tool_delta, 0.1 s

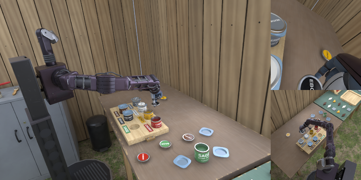R 65 492 1011, 0 100 0, 25 0 97, 34, tips 13 8 104, 12 71 105, 5 37 59, -8 34 53, -17 33 48. Base. Camera 1374, -4 36 93, 99 12 0

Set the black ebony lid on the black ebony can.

R518482465500500500485t500503500i500497500m500500500r500500500l500500500
